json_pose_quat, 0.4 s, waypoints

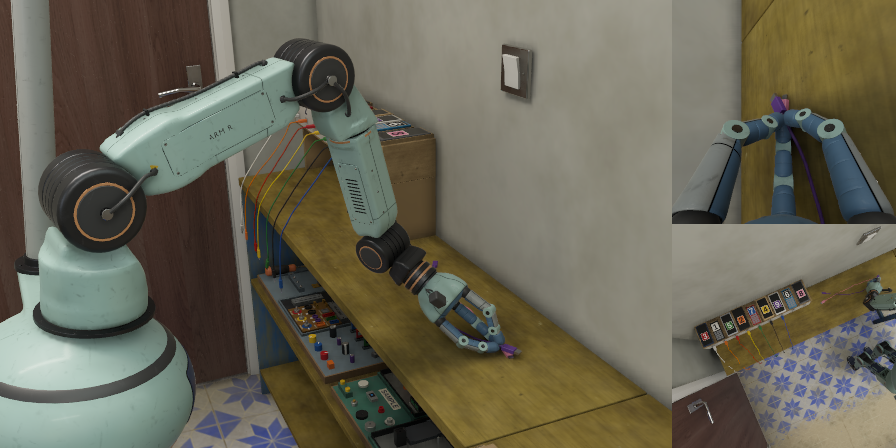R 572 -104 777, 47 -69 -55, -31 46 -83, 0, tips 0 -8 146, 9 2 147, -5 2 147. Base. Camera -122 -1028 1460, 38 85 -37, 90 -42 -5
{"arm": {"position": [0.572, -0.104, 0.777], "rotation": [0.141, -0.258, 0.843, -0.450], "gripper": 0.000, "thumb": [0.000, -0.008, 0.146], "index": [0.009, 0.002, 0.147], "middle": [-0.005, 0.002, 0.147]}, "base": [0.000, 0.000, 0.000]}

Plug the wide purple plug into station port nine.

{"arm": {"position": [0.572, -0.104, 0.808], "rotation": [0.144, -0.263, 0.841, -0.450], "thumb": [0.000, -0.003, 0.144], "index": [-0.001, 0.000, 0.142], "middle": [0.004, -0.003, 0.142]}}
